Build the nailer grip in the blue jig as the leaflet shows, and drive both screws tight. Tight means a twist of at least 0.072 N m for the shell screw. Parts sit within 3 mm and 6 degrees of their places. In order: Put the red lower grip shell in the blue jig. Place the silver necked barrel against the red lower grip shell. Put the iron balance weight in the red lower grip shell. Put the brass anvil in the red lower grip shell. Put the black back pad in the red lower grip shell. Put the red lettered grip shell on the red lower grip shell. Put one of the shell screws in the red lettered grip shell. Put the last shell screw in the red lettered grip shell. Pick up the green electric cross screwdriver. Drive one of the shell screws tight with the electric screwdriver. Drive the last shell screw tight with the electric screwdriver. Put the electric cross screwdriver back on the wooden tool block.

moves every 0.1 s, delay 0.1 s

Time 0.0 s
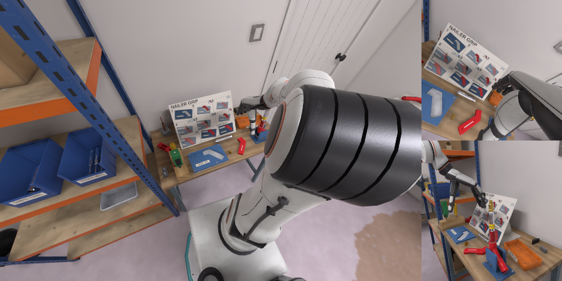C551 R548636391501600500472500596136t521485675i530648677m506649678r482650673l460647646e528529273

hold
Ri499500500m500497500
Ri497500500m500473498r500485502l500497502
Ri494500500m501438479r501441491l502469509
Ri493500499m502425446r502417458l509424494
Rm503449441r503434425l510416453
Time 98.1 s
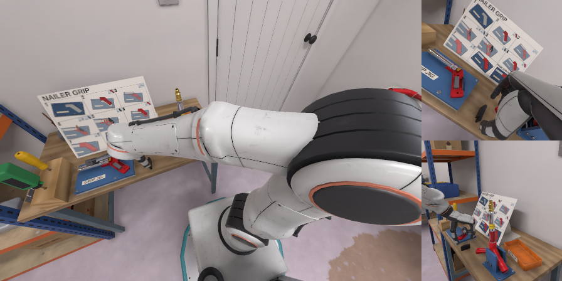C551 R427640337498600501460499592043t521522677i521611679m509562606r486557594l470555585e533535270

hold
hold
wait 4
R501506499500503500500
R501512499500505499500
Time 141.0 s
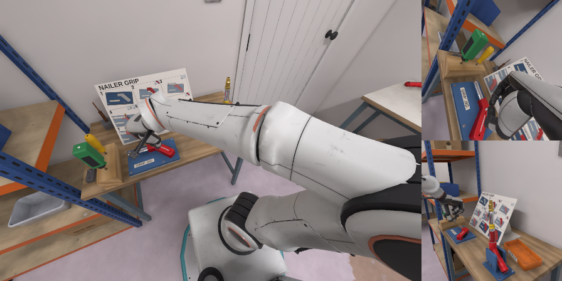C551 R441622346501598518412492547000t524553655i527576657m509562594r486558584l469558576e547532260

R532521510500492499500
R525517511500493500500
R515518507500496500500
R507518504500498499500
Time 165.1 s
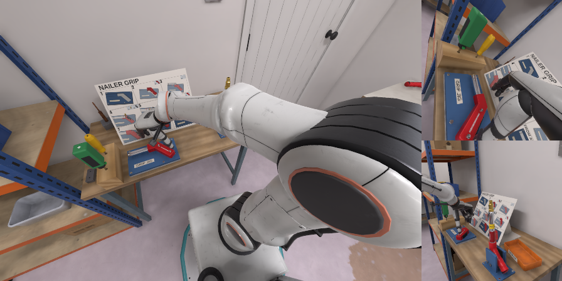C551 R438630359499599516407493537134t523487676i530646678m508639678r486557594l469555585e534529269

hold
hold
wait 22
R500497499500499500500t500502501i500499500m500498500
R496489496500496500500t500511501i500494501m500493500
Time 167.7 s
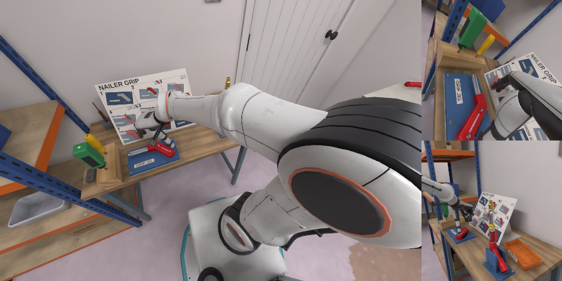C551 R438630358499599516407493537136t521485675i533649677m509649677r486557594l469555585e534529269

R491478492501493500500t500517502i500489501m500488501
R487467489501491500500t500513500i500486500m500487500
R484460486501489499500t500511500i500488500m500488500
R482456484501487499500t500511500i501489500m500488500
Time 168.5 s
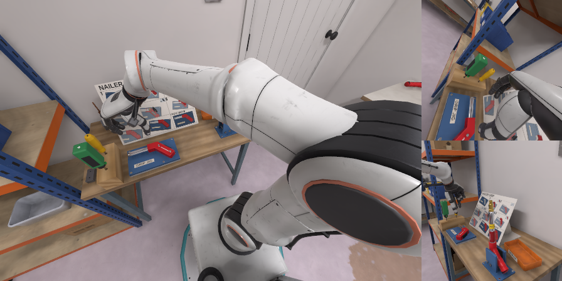C551 R425601347496598520400495506080t521517677i534618678m509619678r486557594l469555585e537529268

R475462478502485499500t500500499i500499500m500499500
R472468476503485500500t501511499i499494500m500495499r500500498l501501498
R470475474504485501500t500501500i500496500m500495500r500500501l501500500
R466487471505485501500t500502500m500496500r500500501
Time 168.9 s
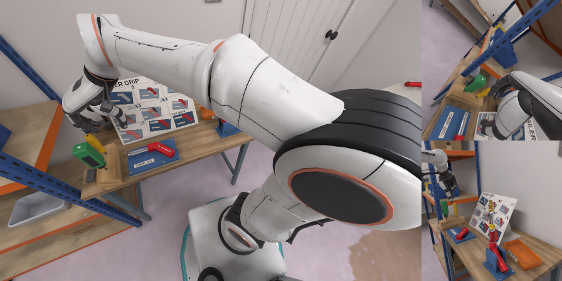C551 R413586338493597524401497484062t522527676i533609678m508611677r486557593l470556584e533529271

R466499471505486501500t500505500i500497500m500498500r500500501l500500501
R470507474504489501500t501516498i499492499m500494499r500500496l500501497
R475508478504490501500t500499500i500501500m500499500r500501500l500501500
R480506482503492501500t499493501r500500501l500500501
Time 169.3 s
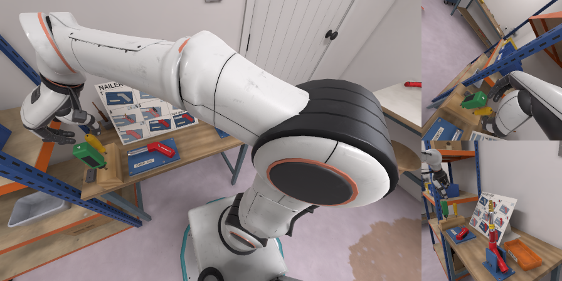C551 R399586326488595530406499465046t522536675i533602678m508604677r486557592l470556583e528529275

R485504486502494501500
R492502492501496501500i500501500
hold
hold
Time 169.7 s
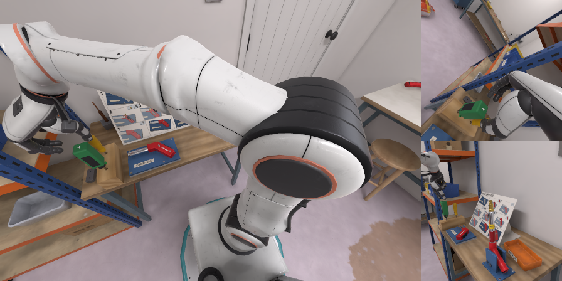C551 R393587322486594532409501458059t521526677i534607678m508607678r486557594l469556585e524529277

hold
R501500500
hold
hold
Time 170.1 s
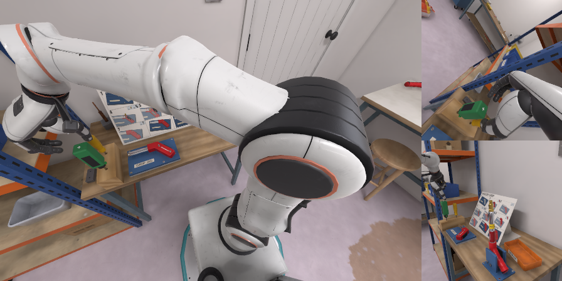C551 R393587322485594532409500458059t521526677i534607678m508607678r486557594l469556585e524529277

hold
R502509500
R502519500500500501500
R502523500
R502519500
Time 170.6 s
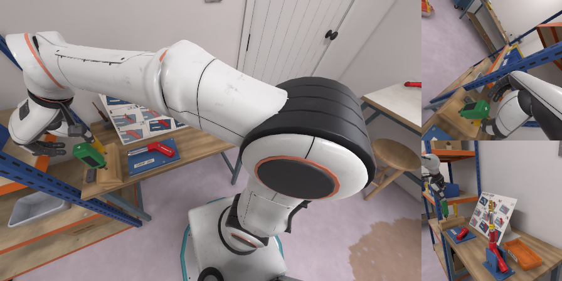C551 R393592322485594531409500458059t521526677i534607678m508607678r486557594l469556585e525529276

R501516500
R501513500
R501511500
R501507500
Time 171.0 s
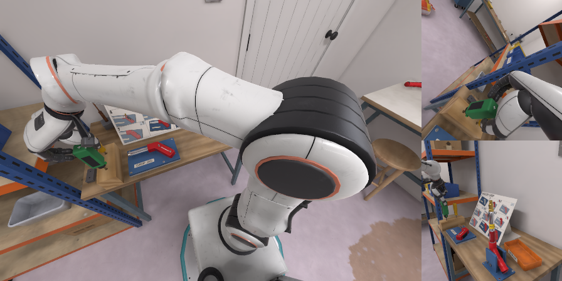C551 R393599322485594531409499458059t521526677i534607678m508607678r486557594l469556585e525529276

R501504500
hold
hold
Rt500504500i500497500m500498500
Rt500506500i500495500m500496500
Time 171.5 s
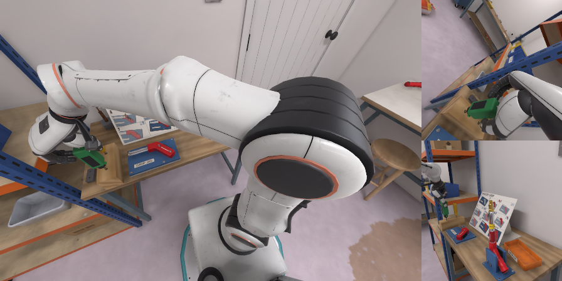C551 R393601322484594531409499458059t521526677i534607678m508607678r486557594l469556585e525529276

Rt500506500i500495500m500496500
Rt500505500i500495500m500496500
Rt500504500i500495500m501496500
Rt500504500i500495500m501496501
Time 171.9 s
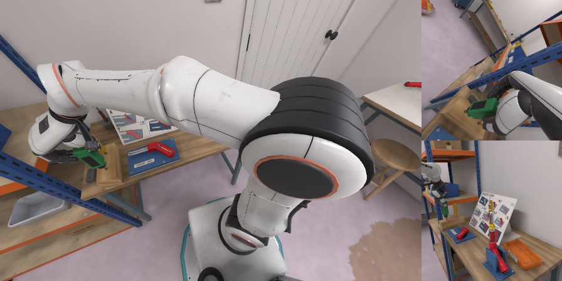C551 R393601322484594531409499458047t521533677i534601678m508602678r486557594l469556585e525529277

Rt500505500i500495500m500496501
Rt500505500i500495500m500495500
Rt500500499i500500499m500494500
Rt500507498i500496499m500497499
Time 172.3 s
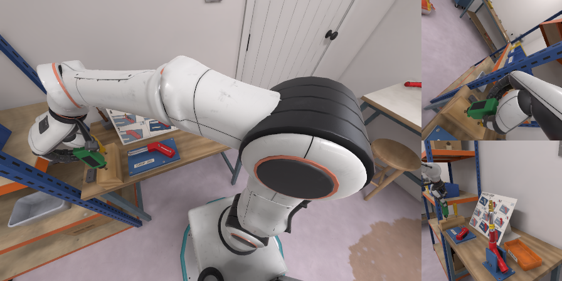C551 R393601322484594531409499458039t521536677i534596678m509597678r486557594l469556585e525529276

Rt501521495i499491498m499492497r500501497l501500497
Rt503533491i498485497m499487495r500500496l501501496
Rt503535489i498483496m499485494r500500496
Ri498482495m499484494r500500496l501501496
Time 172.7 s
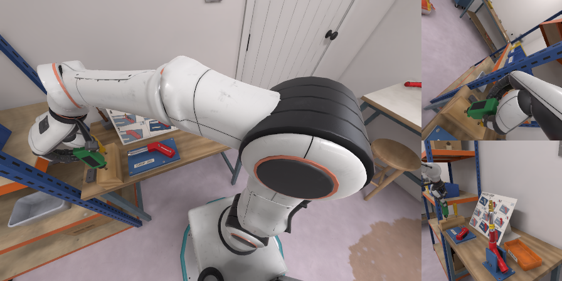C551 R393601322484594531409499458036t521538677i534596678m509596678r486558591l470556582e525529276

Rt503534489r500500496
Rr500501496l501501497
Rr500501496l500501497
R501498500
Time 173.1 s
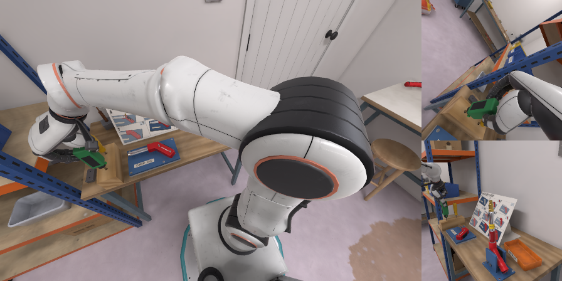C551 R393601322484594531409499458036t521538677i534595678m509596678r486558586l470557578e525529277

R501490500r499501496l500501497
R501479500
R502465500r499501497l500501497
R502455500
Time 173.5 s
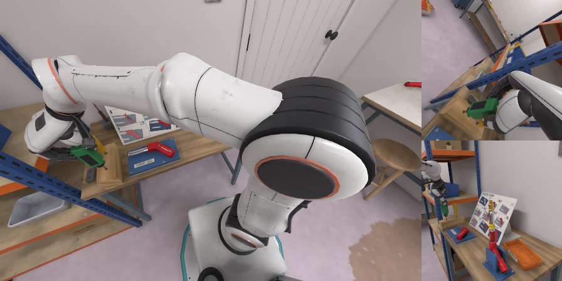C551 R393598322484594531409499458036t521538677i534595678m509596678r486559582l470559574e525529276

R504449502500503500500r500502498
R506449503498506500500
R511464505497510501500
R515482508496515501500
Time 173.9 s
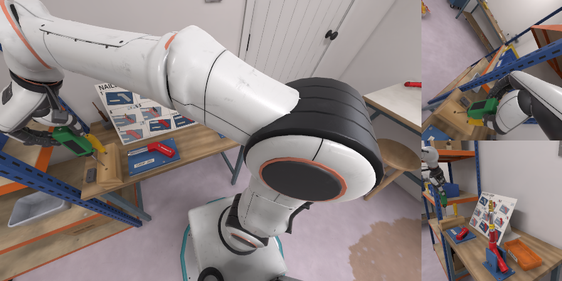C551 R395578322485594531408498461036t521538677i534595678m509596678r486560579l469559572e526529276

R516494509495516501500
R516497509495516501500
R517498508496517500500
R517498508497517500500
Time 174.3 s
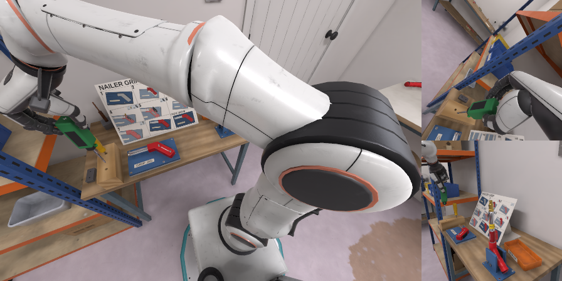C551 R401573326490596526401494484036t521538677i534595678m509596678r486560579l469559572e531529274

R517498508497517500500
R517499509497517500500
R517498509497517500500
R517498509498517499500
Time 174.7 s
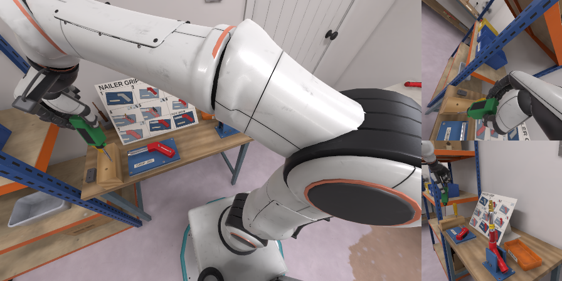C551 R409574329496597522401494510036t521538677i534595678m509596678r486560579l469559572e536529271

R517498508498517499500
R517498509498518499500
R517499509498518498500
R517499509498518498500
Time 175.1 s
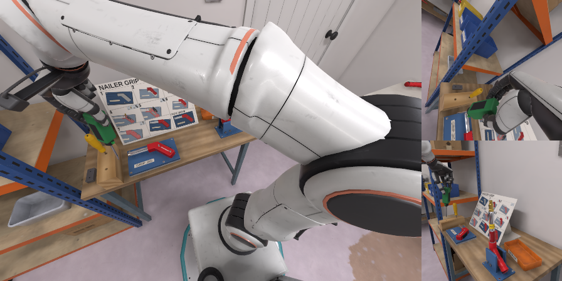C551 R416574333502598518407495536036t521538677i534595678m508596678r486560579l469559572e539529270

R517498508499517498500
R518498509499517497500
R517499509499517497500
R517499509500518497500
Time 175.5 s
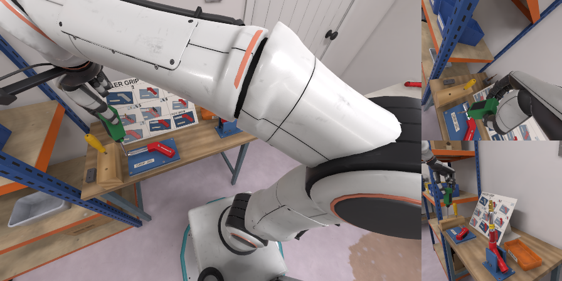C551 R423574337508599513420498559036t521538677i534595678m508596678r486560579l469559572e540529269

R517499508500518497500
R517499509500518496500
R517499509500517496500
R517498509500517496500
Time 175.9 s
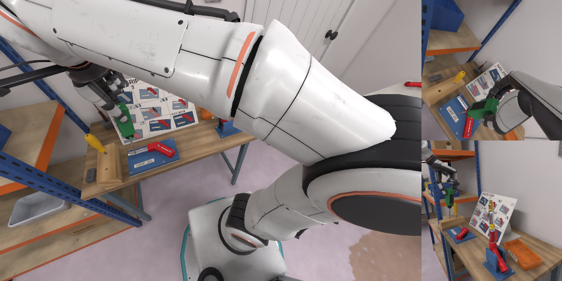C551 R431574340514599509439502579036t521538677i534595678m508596678r486560579l469559572e539529270

R517499509500517495500
R516500509501517495500
R516499509501517495500
R517499508501517495500
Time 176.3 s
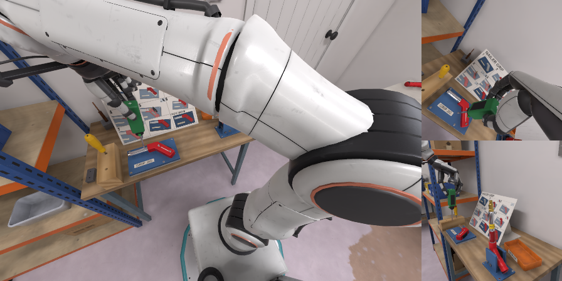C551 R438574344520598504461504592036t521538677i534595678m508596678r486560579l469559572e536529271

R517500508501517495500
R516499509501517495500
R516499509501516494500
R516500508502515494500
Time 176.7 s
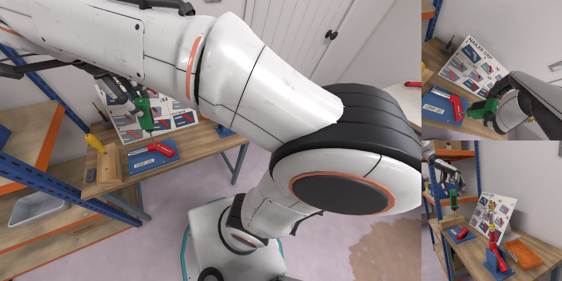C551 R445574348525597500487504599036t521538677i534595678m508596678r486560579l469559572e531529274

R514500507502514495500
R512499506501512495500
R510499506501510495500
R508500504501507496500
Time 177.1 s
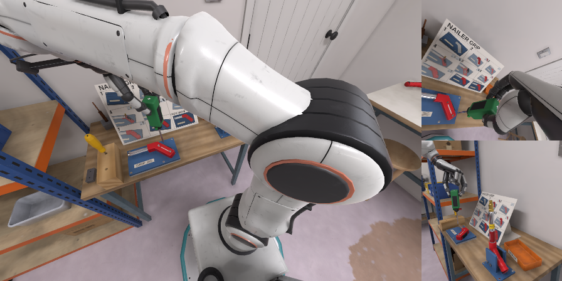C551 R451574351530595496508501600036t521538677i534595678m508596678r486560579l469559572e526529276

R505500502
R502499501500501499500
hold
hold
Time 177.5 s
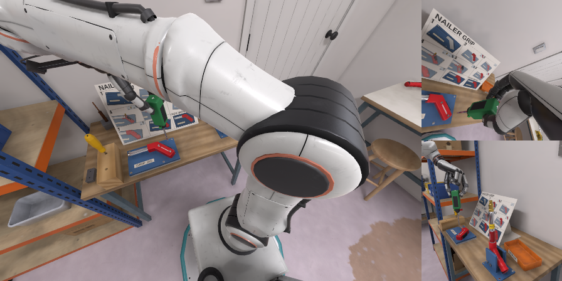C551 R454574352533594495515500599036t521538677i534595678m508596678r486560579l469559572e524529277

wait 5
R502498500
hold
Rt504534489i497481494
R502499499
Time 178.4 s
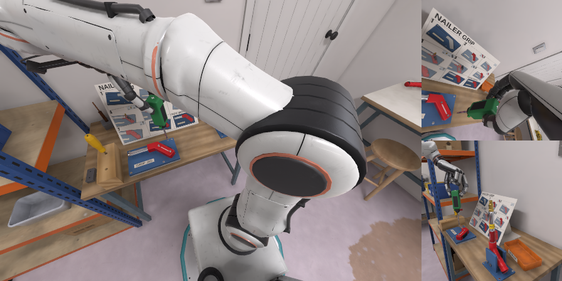C551 R454574352533594495515500599036t521538677i534595678m508596678r486560579l469559572e524529277

hold
R501500499
R500508498
R500518495
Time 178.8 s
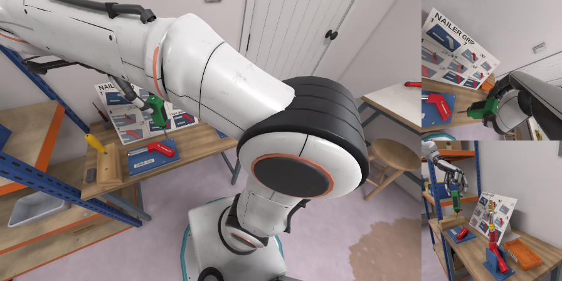C551 R454575352533594495515500599036t521538677i533595678m508595678r486560579l469559572e524529277

R500521494
R500517495
R501514497
R501511498
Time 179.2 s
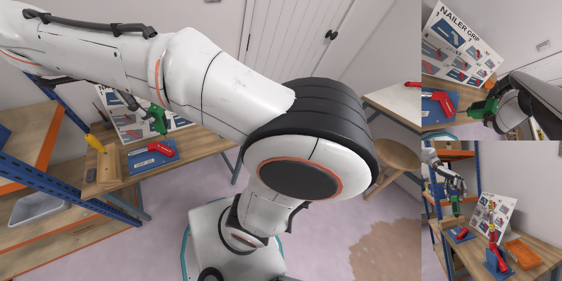C551 R453583350534594495515500599036t521538677i533595678m508595678r486560579l469559572e525529276

R501509499
R501507499
R501505500
R501504500
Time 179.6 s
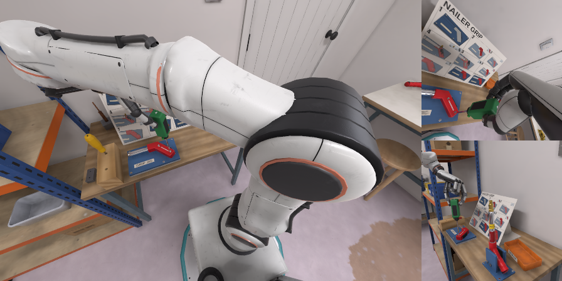C551 R453588349534594495515500599036t521538677i533595678m508595678r486560579l469559572e526529276

R501503500
R501502500
R501501500
R501501500
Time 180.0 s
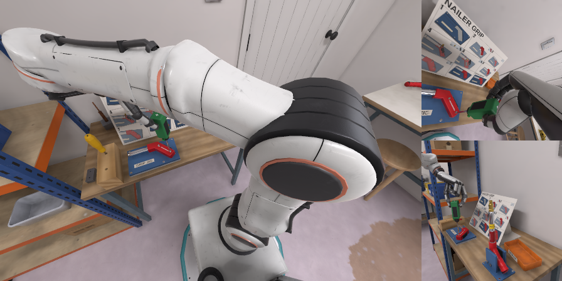C551 R453590349533594495515500599036t521538677i533595678m508595678r486560579l469559572e526529276

R501501500
R502502500
R502502499
R501503499
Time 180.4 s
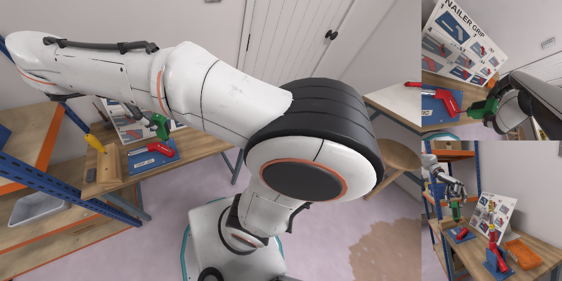C551 R453591349533594495515500599036t521538677i533595678m508595678r486560579l469559572e526529276

R501504500
R501505500
hold
hold
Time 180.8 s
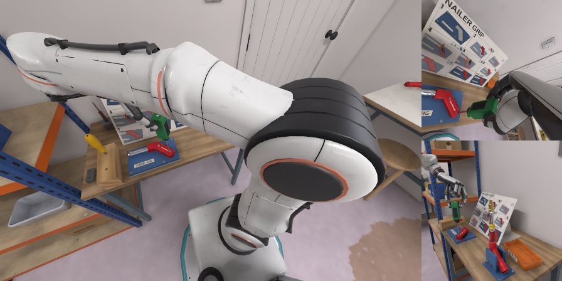C552 R451593347533594496512500599036t520538677i533595678m508595678r486560579l469559572e526531275

hold
hold
hold
hold
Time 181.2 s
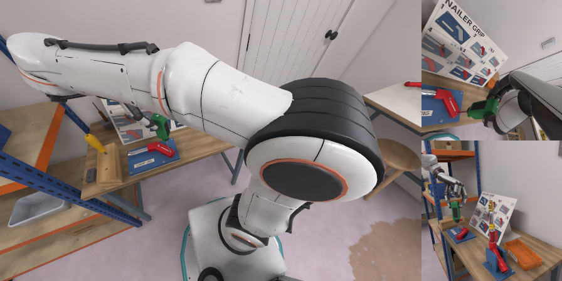C551 R453591349533594495515500599036t520538677i533595678m508595678r486560579l469559572e526529276

hold
hold
hold
hold
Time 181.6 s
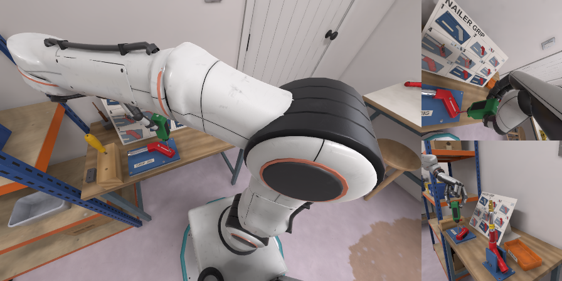C551 R453591349533594495515500599036t520538677i533595678m508595678r486560579l469559572e526529276

hold
hold
hold
hold
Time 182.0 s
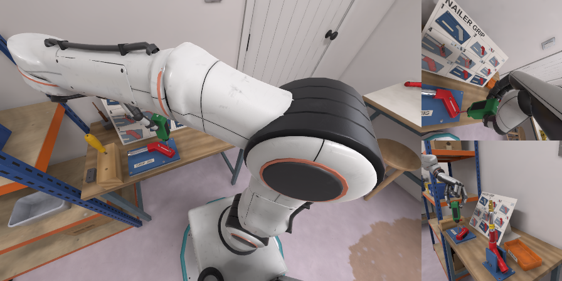C551 R453591349533594495515500599036t520538677i533595678m508595678r486560579l469559572e526529276

hold
hold
hold
hold
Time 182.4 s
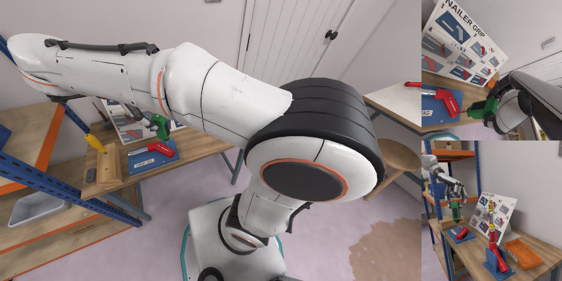C551 R453591349533594495515500599036t520538677i533595678m508595678r486560579l469559572e526529276

hold
hold
hold
hold
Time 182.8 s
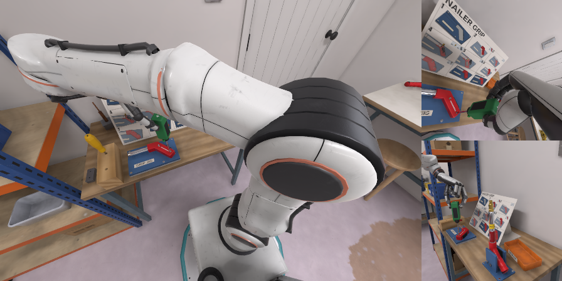C551 R453591349533594495515500599036t520538677i533595678m508595678r486560579l469559572e526529276

hold
hold
R502503499
hold
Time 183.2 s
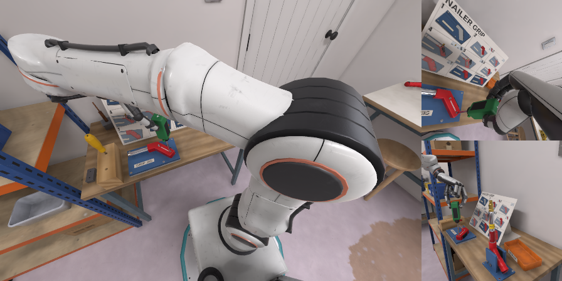C551 R453591349533594495515500599036t520538677i533595678m508595678r486560579l469559572e526529276

hold
R501503500
hold
hold
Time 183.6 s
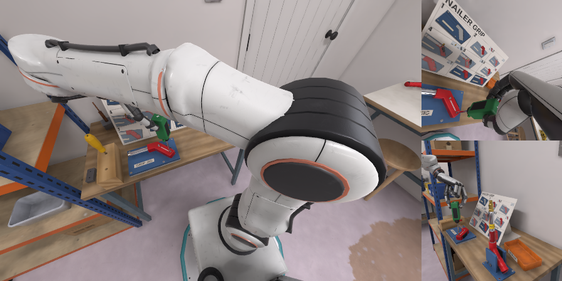C551 R453592349533594495515500599036t520538677i533595678m508595678r486560579l469559572e526529276

hold
hold
hold
R502504499
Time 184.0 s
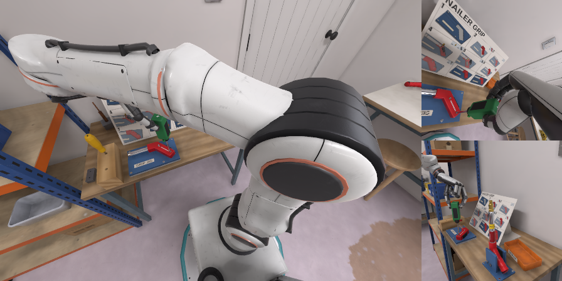C551 R453592349533594495515500599036t520538677i533595678m508595678r486560579l469559572e526529276

hold
hold
hold
hold
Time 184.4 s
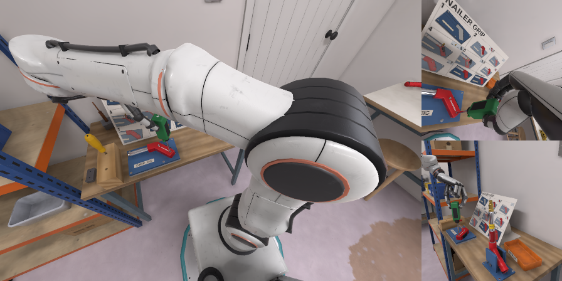C551 R453592349533594495515500599036t520538677i533595678m508595678r486560579l469559572e526529276

hold
R501504500t506534489i498482495m500484493
hold
hold
